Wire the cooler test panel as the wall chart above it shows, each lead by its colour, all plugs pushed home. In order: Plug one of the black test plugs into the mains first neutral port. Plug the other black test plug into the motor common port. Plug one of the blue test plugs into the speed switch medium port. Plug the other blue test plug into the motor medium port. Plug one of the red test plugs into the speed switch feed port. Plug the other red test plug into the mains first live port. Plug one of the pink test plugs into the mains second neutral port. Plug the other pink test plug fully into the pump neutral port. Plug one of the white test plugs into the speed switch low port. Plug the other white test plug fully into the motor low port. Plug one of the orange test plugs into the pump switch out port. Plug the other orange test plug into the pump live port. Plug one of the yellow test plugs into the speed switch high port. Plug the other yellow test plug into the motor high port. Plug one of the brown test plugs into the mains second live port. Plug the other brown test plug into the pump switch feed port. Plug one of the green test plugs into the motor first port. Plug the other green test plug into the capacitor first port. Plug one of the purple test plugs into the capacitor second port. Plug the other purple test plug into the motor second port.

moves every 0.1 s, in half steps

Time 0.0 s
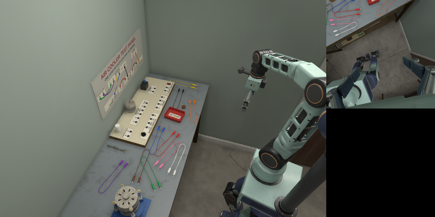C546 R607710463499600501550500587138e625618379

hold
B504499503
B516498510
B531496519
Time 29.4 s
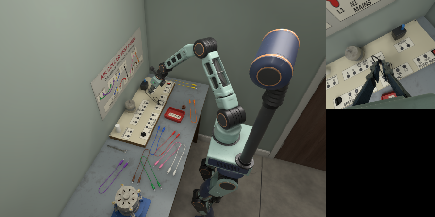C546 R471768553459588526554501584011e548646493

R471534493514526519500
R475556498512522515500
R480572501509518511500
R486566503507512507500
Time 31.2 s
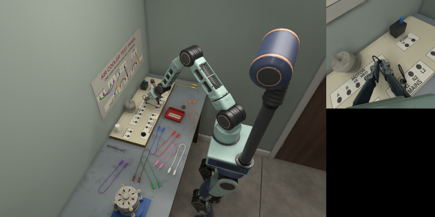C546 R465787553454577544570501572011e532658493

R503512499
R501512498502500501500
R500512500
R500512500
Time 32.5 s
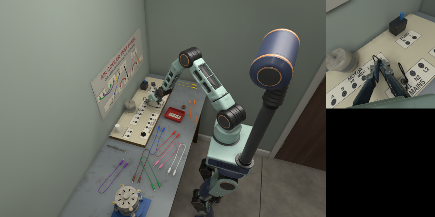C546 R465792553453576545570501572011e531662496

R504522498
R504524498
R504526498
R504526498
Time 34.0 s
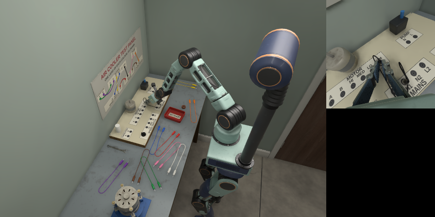C546 R465793553453576545570501572011e531663496

hold
hold
R502498501500500500511
hold
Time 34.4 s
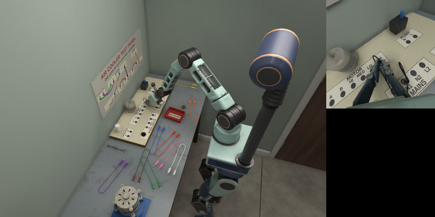C546 R465793553453576545570500572013e531663496

R500498500
hold
R501486498
R506464494
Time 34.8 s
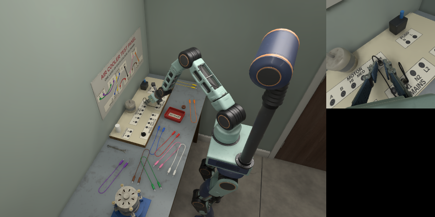C546 R465792553453576545570500572022e531661495

R511442491
R513428487
R514426476497496498500
R513430458493490493500
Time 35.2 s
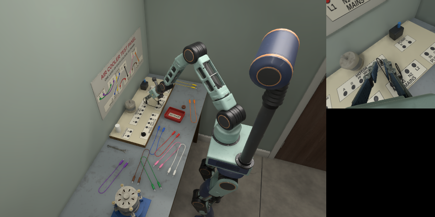C546 R468778549453577544569501573022e537650489

R510446442488484485500
R507466428484478480500
R505482420484476477522
R505484420485476476500
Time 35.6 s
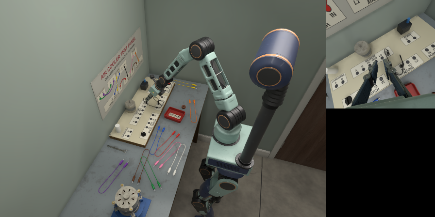C546 R470769535458586530558500582023e542640481

R503484416483474475500
R505484417485472476500
R506484418486472474500
R505482420487474472500
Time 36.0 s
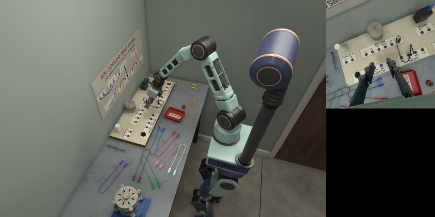C546 R471765517471595513541500591044e543636474

R505484420489474473500
R506484422492474473500
R508486426492474473500
R507488432493474474500
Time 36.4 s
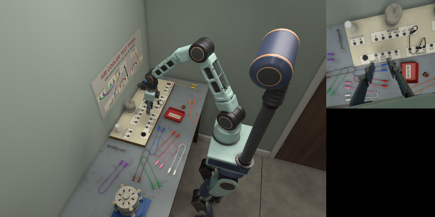C546 R473761500489599503522500598044e539634468

R509492439494474472500
R509496446496472473500
R511500454498472474500
R514502461499472476500
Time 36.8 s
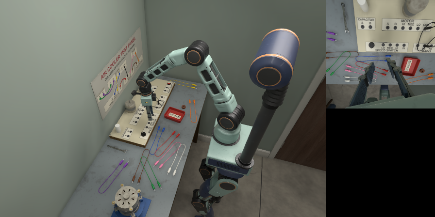C546 R475760488509600500502500600044e534636465

R514506468501472477500
R514510478501470477500
R516514487504470476500
R516516494505470477500
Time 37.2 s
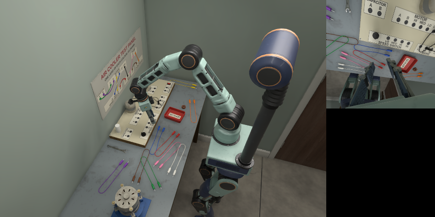C546 R478762483526596505480500598044e527640463

R519520501504468479500
R519524508506468480500
R520526513509468482500
R520526513509468482500
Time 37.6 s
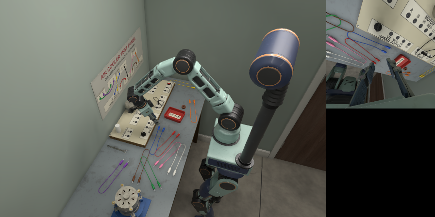C546 R482767484538591518457500590044e521645461

R522526514509468482500
R521526516511468483500
R519526515513468484500
R519526515514468486500
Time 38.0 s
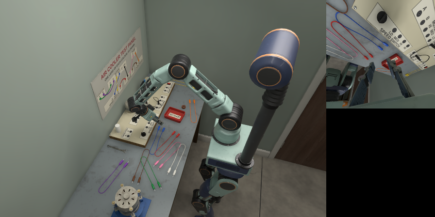C546 R487773487543583535436500577044e515649457

R519526515514468486500
R519526515513468487500
R519528515515468488500
R517532514517470489500
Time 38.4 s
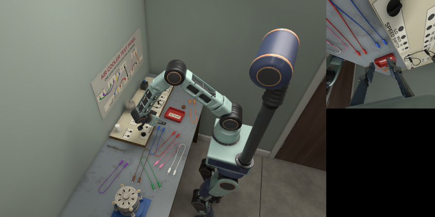C546 R491779490540574554420500559044e510653451

R514540512517470489500
R511552509516470491500
R506556506514474493500
R503550502512482496500
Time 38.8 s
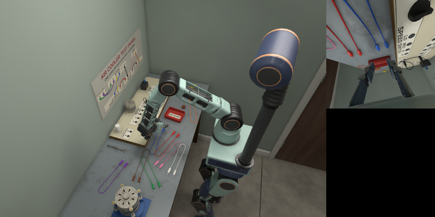C546 R493789493532564570409501541044e502662443

R500534500507488497500
R500516500
R500504500
hold
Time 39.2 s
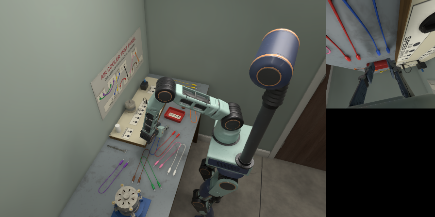C546 R493794493529562573407501536044e500667440

hold
R497514498499500502478
R495526497
R496532495502502501500
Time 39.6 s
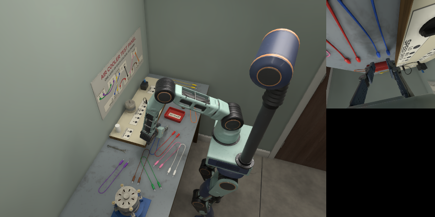C546 R493797492528562573407500536036e499669440

R498530496
R498526499500500500500
R500520500
R500512500
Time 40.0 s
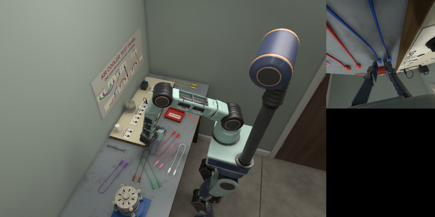C546 R493802492529562573407500537022e496675439

hold
hold
R500500500500500500478
hold
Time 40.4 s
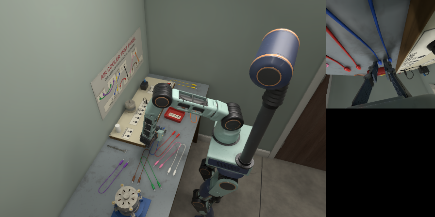C546 R492803492529562573407500537016e496675439

hold
hold
hold
hold
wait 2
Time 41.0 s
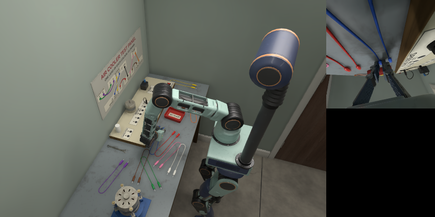C546 R492803492529562573407500537011e496675439

R500474500
R500446500497500501500
R500422500492504504500
R502412504487508506500
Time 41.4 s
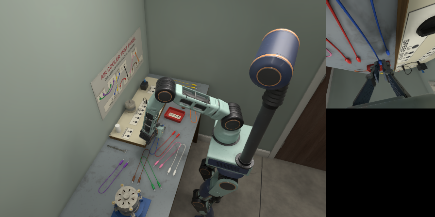C546 R492793492528564571407499537011e501665441

R503416507478510507500
R502428508471512512500
R502438508468514515500
R502442508468516515500
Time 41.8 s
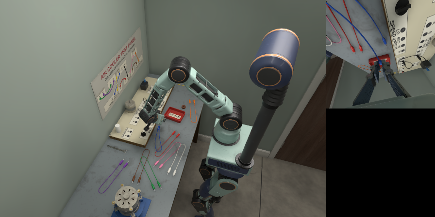C546 R493776493527579555411499545011e517645451

R500444507470516516500
R497448508470514516500
R496456509469514518500
R493462510471514519500
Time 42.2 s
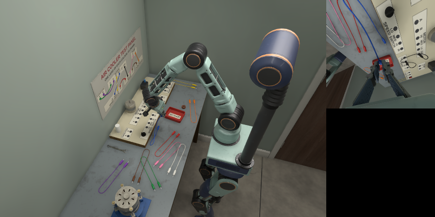C546 R493765495521592532416500555011e534634459

R491470511472516520500
R489478509472516520500
R486486510471516522500
R482492512473516523500
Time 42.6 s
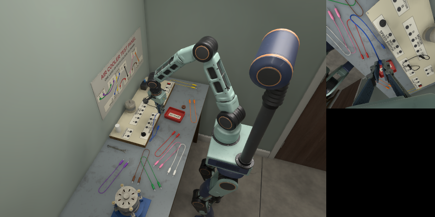C546 R490760497508599510423500564011e544631466

R480502513475516524500
R477510513475516524500
R476514515475518524500
R474518514476518525500
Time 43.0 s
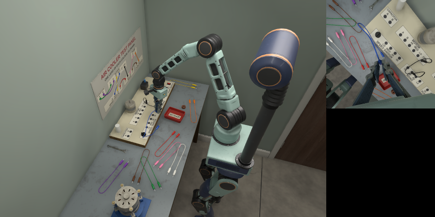C546 R485761500491599491432500573011e550633476

R474520514478516526500e533526565
R474520514480516527500
R473518516480518527500
R472520513481518528500
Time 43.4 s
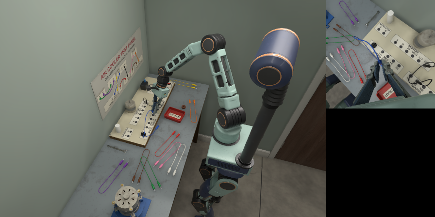C546 R480765504471593478442500581011e557640490

R472532513483516529500
R474546514484516528500
R478562512486514524500
R480574508491510518500
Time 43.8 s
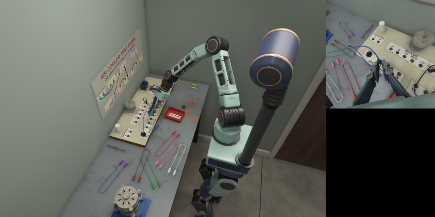C546 R474775507450582472452500587011e566654506

R488568504495506511500
R493550500497504505500
R497526501
hold
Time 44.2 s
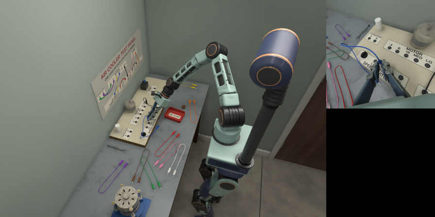C546 R472786507445578471455500589011e568666515

R501502498500500500500
hold
R500500500
hold
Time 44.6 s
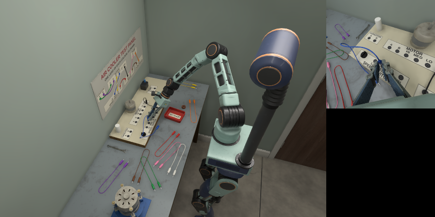C546 R472786507445578471455500589011e568666515

hold
hold
hold
hold
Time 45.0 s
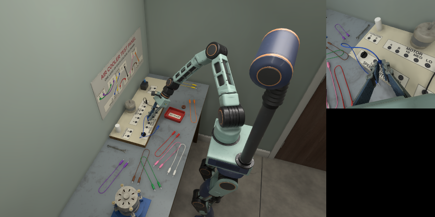C546 R472786507445578471455500589011e568666515

hold
hold
hold
R502506501
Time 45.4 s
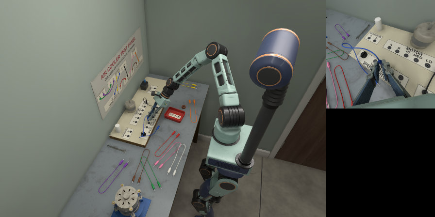C546 R472786507445578471454500589011e568666515

R503510502502500501500
R503514502503500499500
R503512502
R501512503
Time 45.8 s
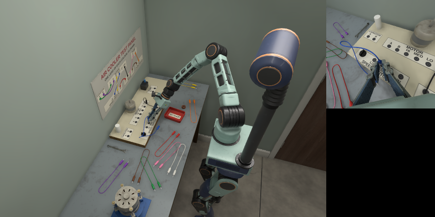C546 R473789508445579472455500589011e568668515

R501512503
R500512500
R499510497
R500508500
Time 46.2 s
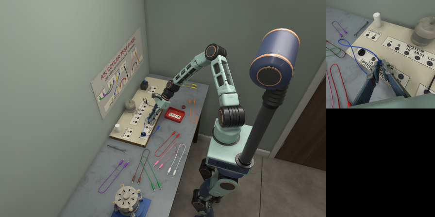C546 R473791508445579472454499589011e568670516

hold
hold
hold
R500510500
R502518501
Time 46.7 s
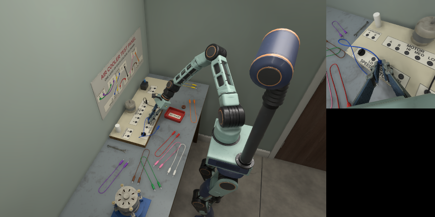C546 R473792508445579472454499589011e568670517

R502520501
R503520502
R503524502
R505528503
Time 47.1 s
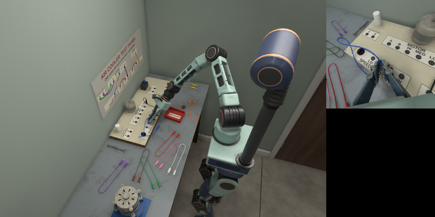C546 R473794508444578472454499589011e569673518

R505524503
R505524503
R503524502
hold
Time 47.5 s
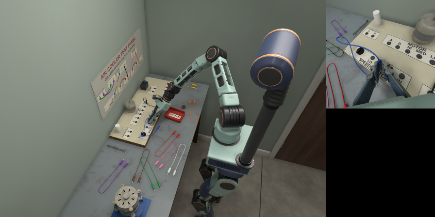C546 R473795508444578472454499589011e569674519

R501520503
hold
hold
hold
R502510501
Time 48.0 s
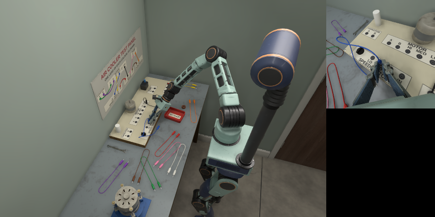C546 R473795508444578472454499589011e569674519

R500500500
R500496500
R497492501
hold
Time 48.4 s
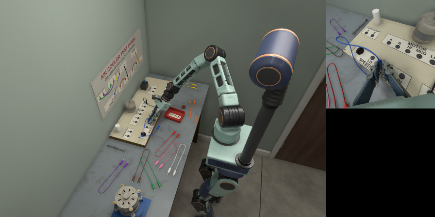C546 R473795508446579472454500589011e567672517

hold
R500492500499500502511
hold
hold
